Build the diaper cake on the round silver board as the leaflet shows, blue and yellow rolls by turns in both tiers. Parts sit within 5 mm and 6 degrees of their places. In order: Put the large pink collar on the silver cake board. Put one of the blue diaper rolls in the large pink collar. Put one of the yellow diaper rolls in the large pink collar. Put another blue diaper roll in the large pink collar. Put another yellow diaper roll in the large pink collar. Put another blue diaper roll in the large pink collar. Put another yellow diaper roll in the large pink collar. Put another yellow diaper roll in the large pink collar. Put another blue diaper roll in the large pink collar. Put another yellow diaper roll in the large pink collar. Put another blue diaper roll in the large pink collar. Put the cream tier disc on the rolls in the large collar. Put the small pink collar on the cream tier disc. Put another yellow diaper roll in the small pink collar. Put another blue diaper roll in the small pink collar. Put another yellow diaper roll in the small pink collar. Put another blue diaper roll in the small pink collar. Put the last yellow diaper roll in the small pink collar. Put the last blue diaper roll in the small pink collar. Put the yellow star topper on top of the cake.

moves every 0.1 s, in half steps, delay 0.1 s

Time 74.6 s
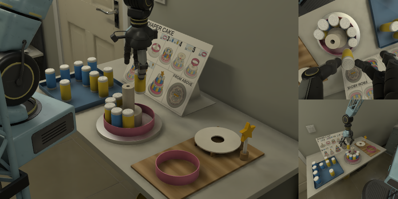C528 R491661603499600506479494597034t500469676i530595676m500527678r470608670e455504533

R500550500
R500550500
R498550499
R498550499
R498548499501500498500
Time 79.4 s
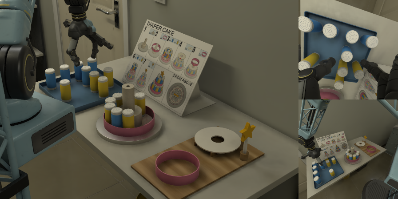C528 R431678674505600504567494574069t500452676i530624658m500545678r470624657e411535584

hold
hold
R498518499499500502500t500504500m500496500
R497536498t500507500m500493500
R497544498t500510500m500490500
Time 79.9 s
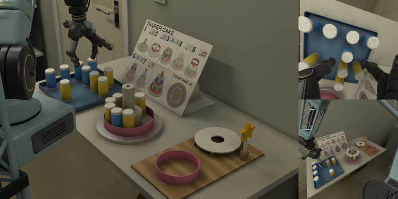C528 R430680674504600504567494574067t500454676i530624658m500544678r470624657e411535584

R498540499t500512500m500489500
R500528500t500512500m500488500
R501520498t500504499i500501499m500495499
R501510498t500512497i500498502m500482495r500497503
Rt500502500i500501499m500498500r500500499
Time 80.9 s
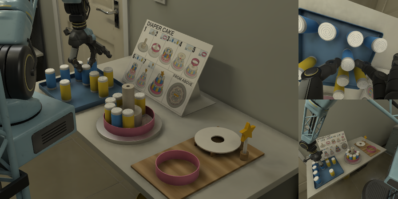C528 R430684674504600505567494574032t500470675i530618663m500525677r470618662e411538586

R501418498t500514496i500492506m500480493r500492506
R504412493t500512497i500492505m500483495r500492505
R512412484t500510498i500493505m500485496r500492505
R532428463t500508498i500494504m500487496r500492505
R553448441500496500500t500507498i500495503m500489496r500492505
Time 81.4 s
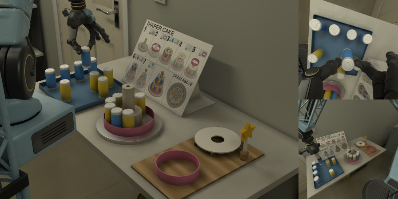C528 R433662670504600505566494575032t500471675i530607671m500525677r470606670e412524575

R564468427499494502500t500506498i500499500m500491497r500492505
R568482420499492502500t500505499i500500499m500492498r500491504
R569492418498492499500i500498501m500493498
R569492418498492499500i500495503m500492498r500496502
R569494418497492501500i500494503
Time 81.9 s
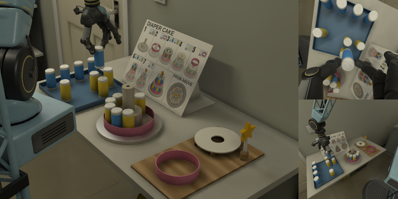C528 R449657651504600506561493579033t500470676i530603673m500526678r470595676e420514564

R571496419497494501500i500497501
R571498419498494499500
R569498418500492500500t500505499i500497501m500492498
R570502416499492502500
R572504418498492499500
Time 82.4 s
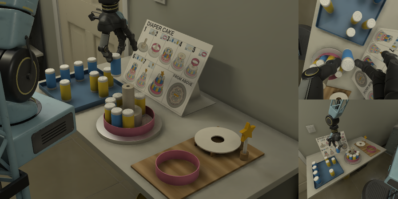C528 R470657626503600506555494584034t500469676i530597675m500526678r470595676e433505549

R569504418498492499500m500493498
R566504419498494499500r500501499
R568506420498494499500
R568508424500492500500i500501500r500502499
R559508431499494502500
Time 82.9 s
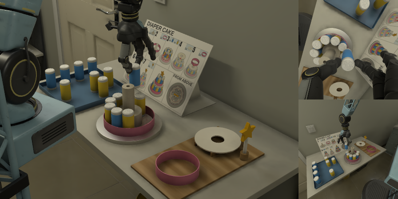C528 R487658606503600506549493587034t500469676i530596676m500527678r470595676e440502540

R550508442497496501500
R535506458498496499500
R524504473
R513502482
hold
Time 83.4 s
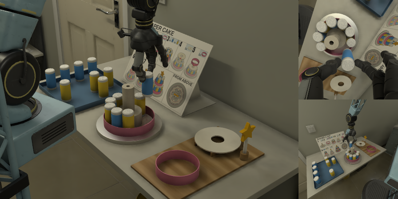C528 R497660594503600506546494589034t500469676i530597676m500527678r470597675e447501534

hold
hold
R495504504497500501500
R493510507496500500500
R493524507496500500500
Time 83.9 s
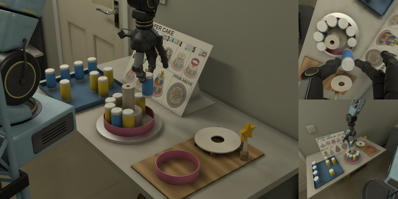C528 R497661594503600504546495589034t500469676i530597676m500527678r470597675e447502536

R496538502
R500548500
R500552500
R500552500
R500550500
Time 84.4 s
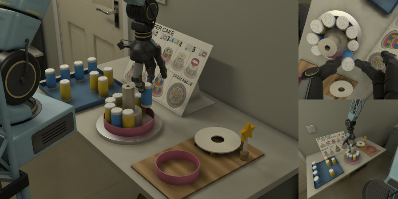C528 R496674595503600502546497589034t500469676i530597676m500527678r470597675e452508544

R500548500
R499546502
R499540502
R500528500
R498514499
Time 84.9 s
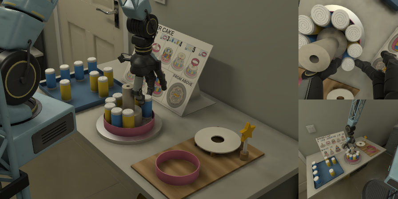C528 R496685595502600503546497589034t500469676i530597676m500527678r470597675e457514550

R498504499
hold
hold
Rt500504499m500495499
R500502500t500501500m500498500
Rt500499500m500501500
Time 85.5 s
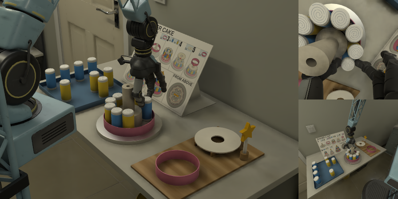C528 R496686595503600503546496589034t500469676i530597676m500527678r470597675e458515551

hold
Rt500499500m500501500
Rt500499500
R500498500t500497500m500503500
R500492500t500492500i500509495m500508500r500509495
R500478500t500490500i500517490m500511500r500517490
R500464500t500489500i500516490m500512500r500516490
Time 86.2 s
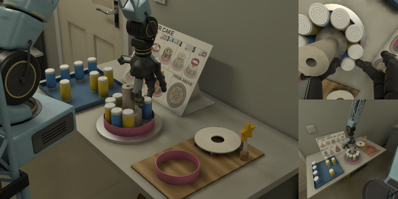C528 R496685595503600503546496589043t500465676i530598675m500532678r470598674e457515550

R500448500t500490500i500516489m500510500r500515490e470470477
R500436500i500513490r500511492
R497422501t500496500r500509493
R495416504i500505496r500506495
R481426523500502500500
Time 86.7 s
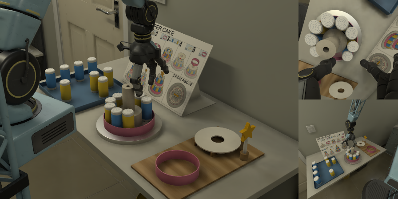C528 R496668595503600503546496589069t500453676i530623659m500545678r470622659e447504540

R464444543500506500500i500501499
R448476562500514500500r500501499
R438504570500522500500
R435520575500526500500i500503497
R434522577502526501500
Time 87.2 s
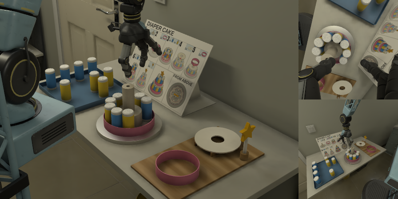C528 R485659607504600503555495584069t500452676i530622659m500545678r470624657e439503542

R433522574502526501500
R433522574503526499500
R433522574503526499500
R435522575503524499500
R437524572503524499500
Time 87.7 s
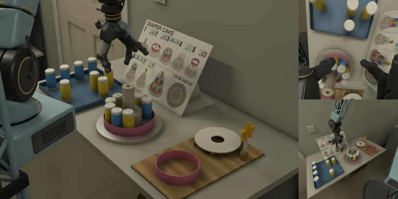C528 R465666630504600503576495565069t500452676i530622659m500545678r470624657e425512560

R440526567501524498500
R449532556501520498500
R462538542503514499500
R480538525
R492532509
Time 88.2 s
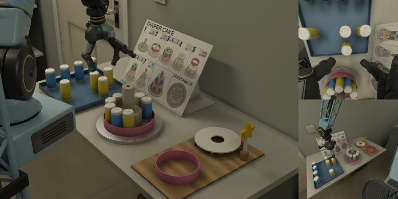C528 R452675645505600502586494550069t500452676i530622659m500545678r470624657e417521572

R498516503
R500504500
hold
hold
R497518501t500502500i500502498m500498500
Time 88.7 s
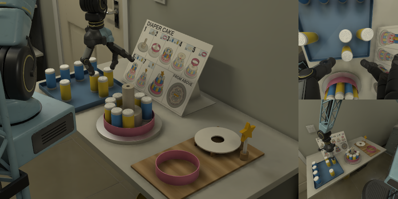C528 R451678646505600503586494550069t500452676i530622659m500545678r470624657e417522573

R494536501t500505500m500495500
R497544501t500509500m500491500
R498540499t500511500i500503497m500489500
R500530500t500512500m500489500
R500520500t500504500m500498500
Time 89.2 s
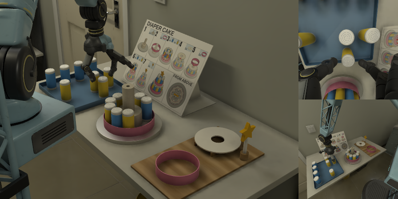C528 R450687646505600503586494550051t500461676i530621660m500536678r470624657e418528578

R500510500t500508498i500502498m500489497r500498502
Rt500502500i500504497m500498500r500501500
Rt500505500m500496500
R500496500t500507498i500502498m500491498r500498502
R501476498t500516495i500497503m500475491r500495505
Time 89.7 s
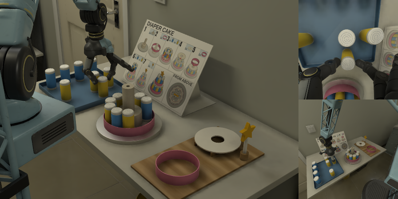C528 R450689647505600503586494550039t500468676i530623658m500530678r470625657e418529579

R502454497t500522492i500493506m500466486r500492507
R510434487t500519494i500492506m500471489r500491507
R524426477i500492506m500474490r500492506
R547432458t500516495i500492506m500478492r500492506
R565446444t500514496i500492505m500481494r500492505
